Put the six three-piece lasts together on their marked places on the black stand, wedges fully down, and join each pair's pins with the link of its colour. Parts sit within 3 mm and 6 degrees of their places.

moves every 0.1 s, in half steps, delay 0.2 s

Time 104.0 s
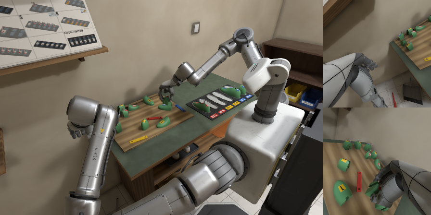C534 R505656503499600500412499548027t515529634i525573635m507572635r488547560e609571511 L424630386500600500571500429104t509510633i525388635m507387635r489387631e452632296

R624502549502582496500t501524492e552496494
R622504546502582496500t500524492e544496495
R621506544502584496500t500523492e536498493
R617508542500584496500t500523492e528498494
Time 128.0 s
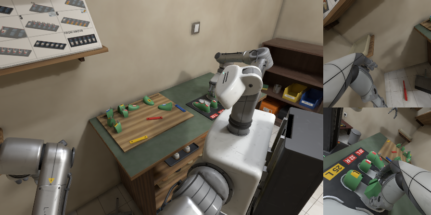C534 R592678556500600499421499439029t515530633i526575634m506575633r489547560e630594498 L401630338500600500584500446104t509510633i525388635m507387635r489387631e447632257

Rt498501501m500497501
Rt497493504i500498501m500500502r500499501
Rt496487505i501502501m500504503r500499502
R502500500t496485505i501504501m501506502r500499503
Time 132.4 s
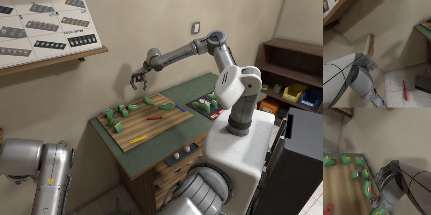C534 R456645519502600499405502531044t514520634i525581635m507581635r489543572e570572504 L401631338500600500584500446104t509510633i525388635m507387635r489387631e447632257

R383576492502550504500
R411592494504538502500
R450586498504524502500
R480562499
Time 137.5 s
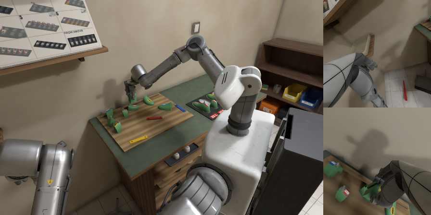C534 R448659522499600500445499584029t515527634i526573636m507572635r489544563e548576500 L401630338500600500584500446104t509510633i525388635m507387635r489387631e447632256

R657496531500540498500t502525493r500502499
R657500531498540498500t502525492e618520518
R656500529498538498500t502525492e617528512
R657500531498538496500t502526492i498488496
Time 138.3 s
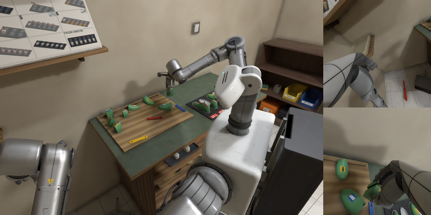C534 R511657534499600500497500600029t515526634i525572635m507572635r489547560e600582507 L401630338500600500584500446104t509510633i525388635m507387635r489387631e447632256

R656500529498540496500t502525493
R656500529500540496500t502526492
R654500529500540496500t502526492
R654500529500540498500t502526492
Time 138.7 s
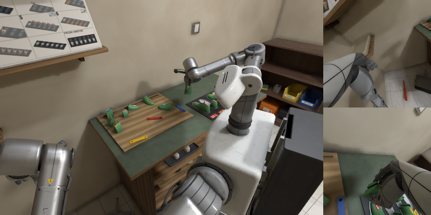C534 R543657541499600500525501597029t515526634i525572635m507571635r489547560e625590501 L401630338500600500584500446104t509510633i525388635m507387635r489387631e447632257

R656504529500540498500t502526492
R656506529502538498500t502526492e574538441
R656516529500538498500t502526492e562536443
R652526527500540498500t502526492e552520446
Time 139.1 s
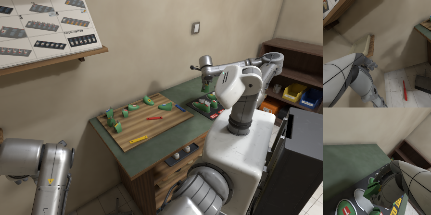C534 R574657547499600500551501586029t515526634i525572635m507571635r489547560e644599489 L401630338500600500584500446104t509510633i525388635m507387635r489387631e447632257

R642544526500538498500t502526492e537498455
R626564523502532498500t502526492
R595570515502524498500t502526492
R555562508502514498500t502526492e498482498
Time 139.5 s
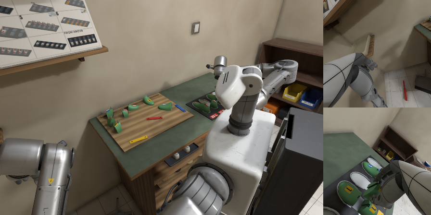C534 R604663553499600500572501569029t515526634i525572635m507571635r489547560e655603478 L401630338500600500584500446104t509510633i525388635m507387635r489387631e447632257

R522542502t502526492e490476507
R508518499t502526492
Rt502526492
Rt502526492
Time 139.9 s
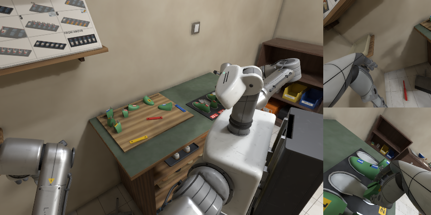C534 R617676555499600500579501561029t515526634i525572635m507571635r489547560e656600476 L401630338500600500584500446104t509510633i525388635m507387635r489387631e447632257

Rt502526492
R502498498t501526492
Rt501526492
R500498496t501526492
Rt501526492
Rt501526492
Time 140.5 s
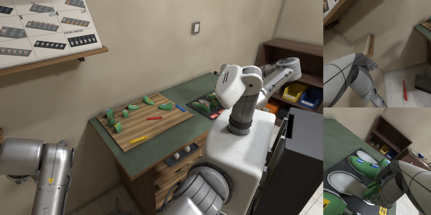C534 R618676555500600500579500561029t515526634i525572635m507571635r489547560e656600476 L401630338500600500584500446104t509510633i525388635m507387635r489387631e447632257

Rt501526492
Rt501526492
R500500498t501526492
R502508500498498500500t501526492
R504516502496496502500t501526492e492490507
R504518502t501526492e490484507
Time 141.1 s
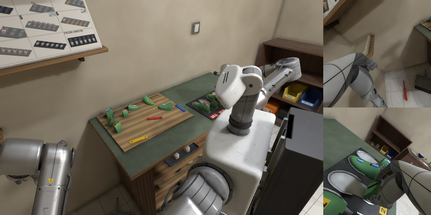C534 R617677555500600500579500561029t515526634i525572635m507571635r489547560e656600476 L401630338500600500584500446104t509510633i525388635m507387635r489387631e447632257

R500514498t501526492e489486509
R500510496t501526492
R500506498t501526492i499489497
Rt501526492
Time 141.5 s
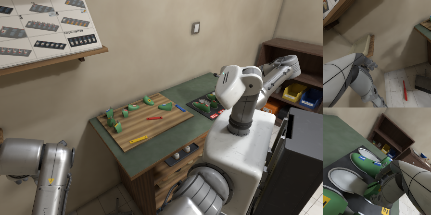C534 R617681555499600498578502562029t515526634i525572635m507571635r489547560e654598477 L401630338500600500584500446104t509510633i525388635m507387635r489387631e447632257

Rt501526492
Rt501526492
Rt501526492
Rt501526492
Rt501526492
Rt500520495i499491498m500491497
R502500498t500507499i500497500m500497499
Rt500499500i500501500m500501500
hold
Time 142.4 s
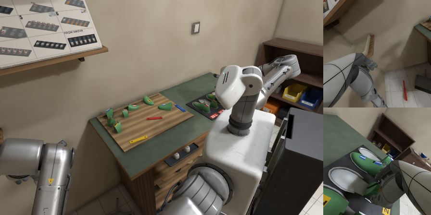C534 R617681555499600499578502562030t515526634i526572635m507571635r489547560e654597478 L401630338500600500584500446104t509510633i525388635m507387635r489387631e447632257

R502496498m500501500
R502478498t500499500i500501500
R496456498t500498500i500503500m500503500
R470434500t499494500i500507500m500508500r500499503
R440430502502498498500t499492500i500510500m500511500r500497506
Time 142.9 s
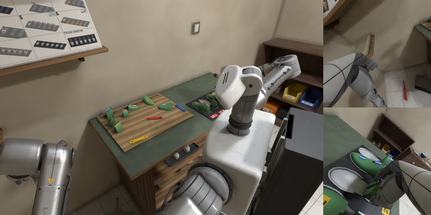C534 R618680555499600498578502562033t514524634i526574635m507573636r489547560e655597477 L401630338500600500584500446104t509510633i525388635m507387635r489387631e447632257

R402454507502496498500t498491500i500511500m500512500r500497507
R380486508502494498500r500498507
R402512505
R444524500500498500500r500500503
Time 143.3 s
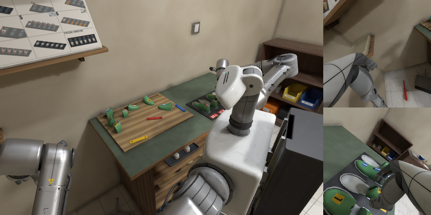C534 R606668556499600500578501563052t513516634i526584635m507584636r489544566e651596481 L401630338500600500584500446104t509510633i525388635m507387635r489387631e447632257

R480518499
Rr500500501
hold
R500498498
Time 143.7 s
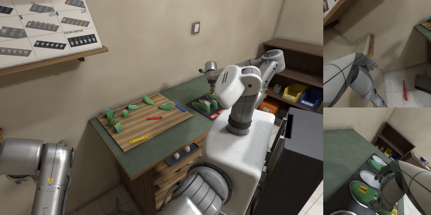C534 R592672557500600500576500565059t512513634i526588635m507588636r489543571e642594490 L401630338500600500584500446104t509510633i525388635m507387635r489387631e447632257

hold
hold
R500522498
R500546498
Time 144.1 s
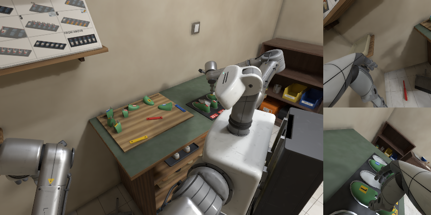C534 R592672557500600500576500565059t512513634i526588635m507588636r489543571e642594490 L401630338500600500584500446104t509510633i525388635m507387635r489387631e447632257

R502556498
R502548498
R502536498
R502526498
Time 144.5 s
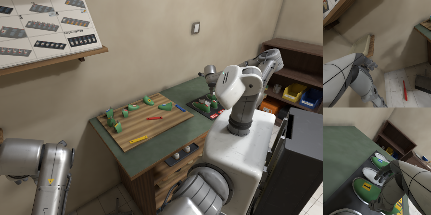C534 R591680557500600500576500565059t512513634i526588635m507588636r489543571e639594492 L401630338500600500584500446104t509510633i525388635m507387635r489387631e447632257

R502514498
hold
hold
hold
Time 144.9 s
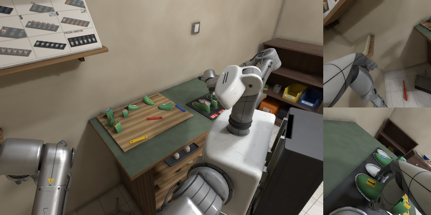C534 R592686557500600500576500565059t512513634i526588635m507588636r489543571e637594494 L401630338500600500584500446104t509510633i525388635m507387635r489387631e447632257

hold
Rt500502500i500498500m500498500
Rt501505500i500495500m500494500
hold
Rt501505500i500495500m500494500
Rt501504500i499500500m500499500
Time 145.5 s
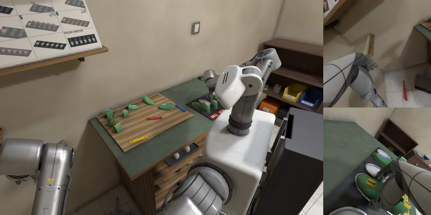C534 R592686557500600500576500565055t513515634i526586635m507586636r489543571e637594494 L401630338500600500584500446104t509510633i525388635m507387635r489387631e447632257

Rt500499500i500501500
Rt500508499i500495499m500494498r500500499
Rt501518497i500489499m500489497r500500497
R500496498t502526494i499486498m499485496
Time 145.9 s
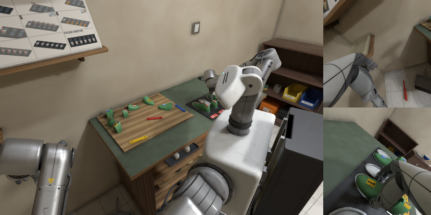C534 R592686557500600500576500565050t513518634i525585635m507584636r489543571e637594494 L401630338500600500584500446104t509510633i525388635m507387635r489387631e447632257

R500488498t502524495r500500497
R500480498500500500500t502525494i498485497m499483495r500500497
R502476498500504500500t502525494m500487496r500500497
R502480500500510500500t502525494r500500497
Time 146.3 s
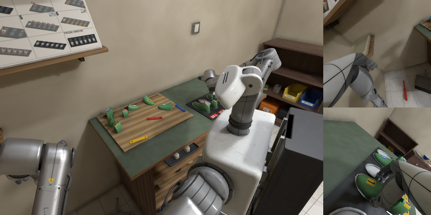C534 R592685557500600500576500565045t514521634i526583635m506581635r489543568e637594493 L401630338500600500584500446104t509510633i525388635m507387635r489387631e447632257

R502488500t502525494m500488497r500501497
Rt502525494r500501497
Rt501525494r500501497
R502496498t501525494r500501498
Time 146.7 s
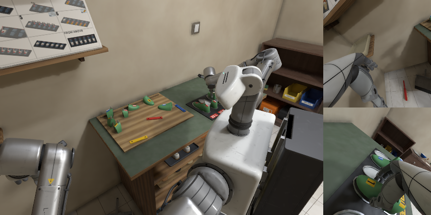C534 R592682557500600500579500561045t514520634i525582635m506580635r489544564e638594493 L401630338500600500584500446104t509510633i525388635m507387635r489387631e447632257

Rt501525494
Rt501525494r500502499
R500498498502500496500t501525494
R498500496503500492500t501525494
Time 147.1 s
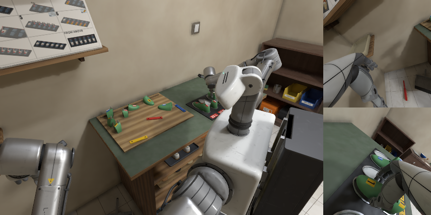C534 R592681557500600500579500561044t514520634i525582635m506580635r489545561e638594493 L401630338500600500584500446104t509510633i525388635m507387635r489387631e447632257

R496504496503500490500t501525494
R498510496t501525494
R502514498t501525494
R502514498t501525494
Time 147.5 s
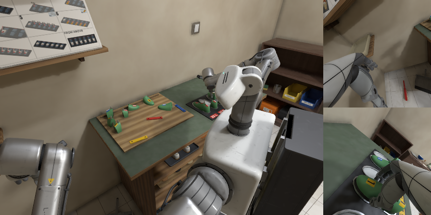C534 R591682557505600502579495561044t514520634i525582635m506580635r489547560e636594495 L401630338500600500584500446104t509510633i525388635m507387635r489387631e447632257

R502510498t501525494
R500506498t501525494
R500504500t501525494
Rt500525494
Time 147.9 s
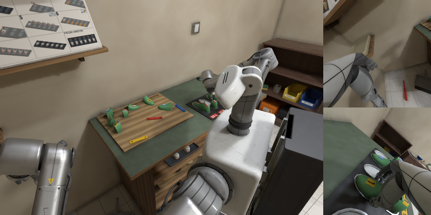C534 R591685556506600502579495561044t514520634i525582635m506580635r489547560e634594496 L401630338500600500584500446104t509510633i525388635m507387635r489387631e447632257

R502498498t500525494
Rt500525494i499486498
Rt500525494
Rt500525494
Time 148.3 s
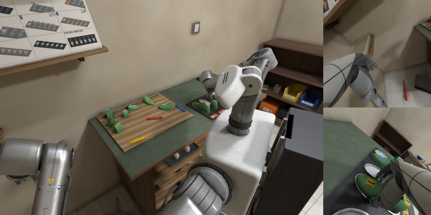C534 R591686556505600502579495561044t514520634i525582635m506580635r489547560e634594496 L401630338500600500584500446104t509510633i525388635m507387635r489387631e447632257

Rt500525494
Rt500525494
Rt500525494m500489497
Rt500517497i499491499m500492498
R502500498t500504500i500498500m500498500
Rt500499500i500501500m500501500
hold
R500492498t500499500i500501500m500501500
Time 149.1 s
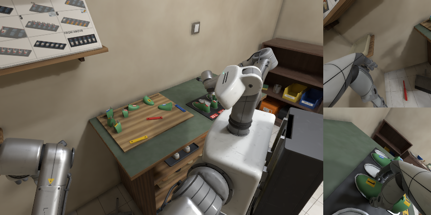C534 R591686556505600502579495561045t514520634i526583636m507581636r489547560e634594496 L401630338500600500584500446104t509510633i525388635m507387635r489387631e447632257

R500474498i500501500
R494450496500496500500t499497500i500504500m500504500
R477422488500486500500i500503500m500505500r500499503e525504482
R448408476500470500500i500501500r500499506e521506484
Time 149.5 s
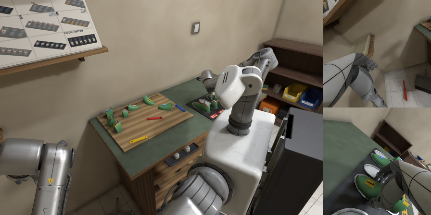C534 R591684556505600502579495561049t513518634i526584636m507582636r489547560e635594495 L401630338500600500584500446104t509510633i525388635m507387635r489387631e447632257

R413416462500452502500r500499506e508504493
R386438450500438500500r500499506e494498504
R370458443498430500500r500498505
R364472441498426502500r500498504
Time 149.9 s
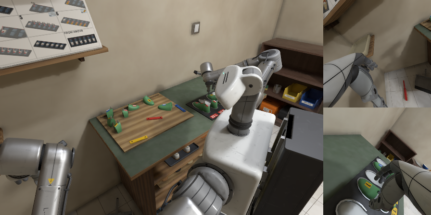C534 R581668552505600503565495576055t513515634i526587636m507587636r489546566e639595492 L401630338500600500584500446104t509510633i525388635m507387635r489387631e447632257

R362482442498424502500
R363490439498422502500
R361496440498422502500
R361498440496424502500
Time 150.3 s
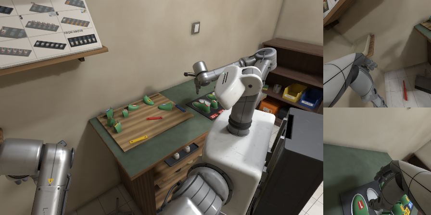C534 R553661541503600504520495598055t513515634i526586636m507587636r489543571e634593496 L401630338500600500584500446104t509510633i525388635m507387635r489387631e447632257

R359498440496424502500
R361500440496422502500e426486531
R363500439498422504500e420482528
R361498440498424504500e412484528
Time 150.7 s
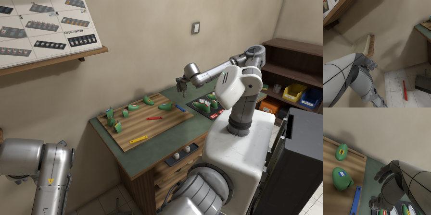C534 R524660529502600504466497594055t513515634i526586636m507587636r489543571e621592503 L401630338500600500584500446104t509510633i525388635m507387635r489387631e447632257

R363500439496424502500e402490527
R361500440496422502500e393490522
R360498442498422502500e385488516
R362498442498424502500e372484507
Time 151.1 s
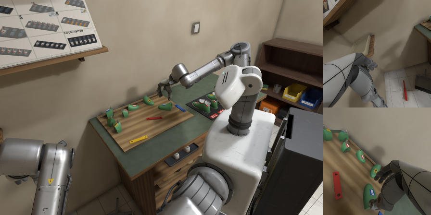C534 R496661516500600502422499562055t513515634i526586636m507587636r489543571e603588509 L401630338500600500584500446104t509510633i525388635m507387635r489387631e447632257

R361498440498424502500
R362498442498424502500
R360500442498424502500
R358500442500424502500
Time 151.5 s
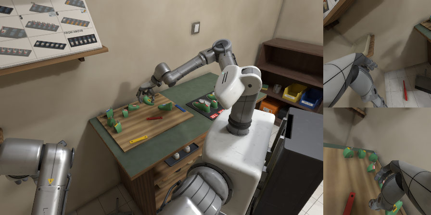C534 R467661505500600501401500512055t513515634i526586636m507587636r489543571e577585510 L401630338500600500584500446104t509510633i525388635m507387635r489387631e447632257

R359506440500426502500
R368510441500428502500
R382518448498434502500
R405522457498446502500
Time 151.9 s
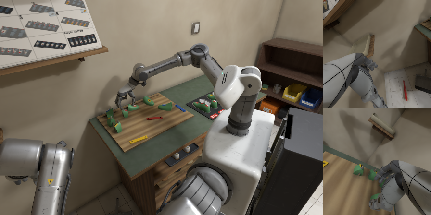C534 R437661493500600501409501459055t513515634i526586636m507587636r489543571e545592506 L401631338500600500584500446104t509510633i525388635m507387635r489387631e447632256

R440528472500466502500
R471524484502482502500
R492512497502492502500
hold
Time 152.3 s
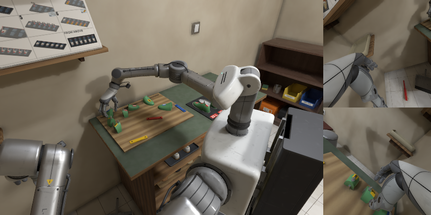C534 R417666483500600499431500427055t513515634i526586636m507587636r489543571e518608493 L400631338500600500584500446104t509510633i525388635m507387635r489387631e447632256

hold
hold
hold
hold
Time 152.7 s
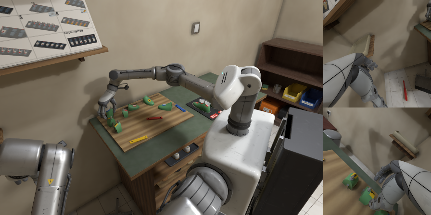C534 R415668483500600500434500425055t513515634i526586636m507587636r489543571e515610491 L401630338500600500584500446104t509510633i525388635m507387635r489387631e447632256

R504498502
hold
R504498502
hold
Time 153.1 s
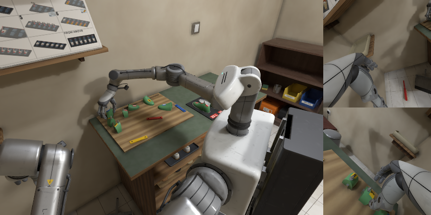C534 R415668483500600500434500425055t513515634i526586636m507587636r489543571e516610491 L401631338500600500584500446104t509510633i525388635m507387635r489387631e447632256

hold
R504520500t500501500i500499500m500498500e491508493
R504544500t501504500i500496500m500495500
R504552500t500507500m500496499
R504546500t500501500i500499500
R504534500t500502500i499498500m500498500
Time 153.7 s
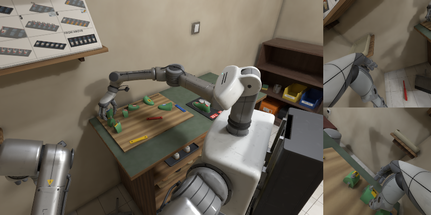C534 R415672483500600500434500425053t513516634i526585636m507585636r489543571e515611491 L401631338500600500584500446104t509510633i525388635m507387635r489387631e447632256

R504524500t500499500i500499500m500499500
R504512500
Rm500501500
Rm500501500
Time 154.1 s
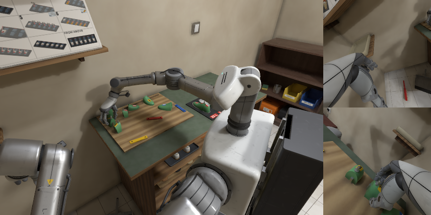C534 R415681483500600500434500425046t513519634i525582636m507582635r489543571e515616491 L401631338500600500584500446104t509510633i525388635m507387635r489387631e447632256

hold
Rt500502500i500497500m500498500
Rt501505500i500494500m500495500
Ri500494500
Rt501505500i500494500m500495500
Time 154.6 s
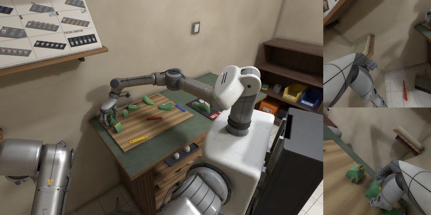C534 R415681483500600500434500425045t514520634i526580636m507582635r489543571e515616491 L401631338500600500584500446104t509510633i525388635m507387635r489387631e447632256

Rt500499500m500495500
Rt500499500i500499500m500495500
Rm500498500
Rt501512498i499494499m500498499r500500499
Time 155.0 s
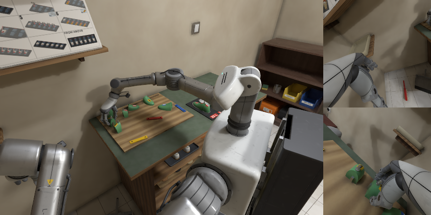C534 R415681483500600500434500425037t514522634i526575636m507575635r489543571e515616491 L401631338500600500584500446104t509510633i525388635m507387635r489387631e447632256

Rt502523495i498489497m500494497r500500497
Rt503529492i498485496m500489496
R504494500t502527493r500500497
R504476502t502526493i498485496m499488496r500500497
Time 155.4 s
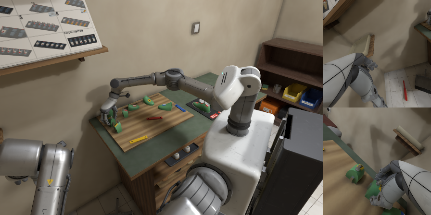C534 R415681483500600500434500425034t514524634i526574636m507575635r489543569e515616491 L401631338500600500584500446104t509510633i525388635m507387635r489387631e447632256

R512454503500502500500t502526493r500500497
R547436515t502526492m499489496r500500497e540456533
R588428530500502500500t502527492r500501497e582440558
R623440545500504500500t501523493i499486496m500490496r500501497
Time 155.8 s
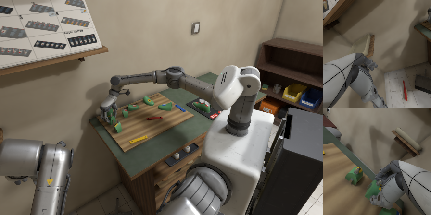C534 R417676483500600500433500425033t514524634i525574636m506574635r489543565e516614492 L401631338500600500584500446104t509510633i525388635m507387635r489387631e447632256

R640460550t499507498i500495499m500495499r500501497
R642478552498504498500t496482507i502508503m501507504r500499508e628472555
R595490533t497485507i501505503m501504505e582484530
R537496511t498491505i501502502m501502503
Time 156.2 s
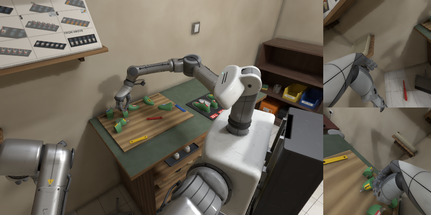C534 R442665492499600501432500427000t519549628i524560632m506561631r489544562e540603506 L401630338500600500584500446104t509510633i525388635m507387635r489387631e447632256

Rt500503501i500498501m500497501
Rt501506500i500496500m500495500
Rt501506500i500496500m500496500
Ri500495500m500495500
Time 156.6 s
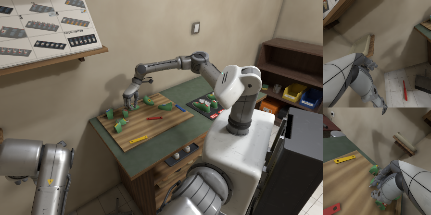C534 R449664495500600500431500428010t516538634i526564635m507565635r489543571e551600510 L401631338500600500584500446104t509510633i525388635m507387635r489387631e447632256

Rt501504500i500495500m500495500
R502494500t499496500i500503500m500503500
R502478500t499491500i500508500m500508500
R510454501t498488500i500512500m500512500
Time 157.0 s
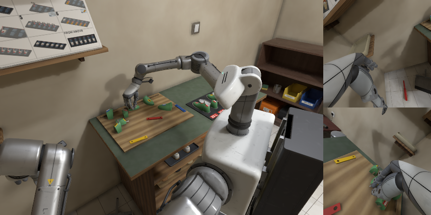C534 R450664495500600500431500428000t517543634i526558635m507559635r489543571e551600510 L401630338500600500584500446104t509510633i525388635m507387635r489387631e447632256

R537426507t498488500i500512500m500511500
R567418515t498489500i500512500m500511500e561458506
R604432525t498489500i500511500m500511500
R629458531t498490500i500510500m500510500
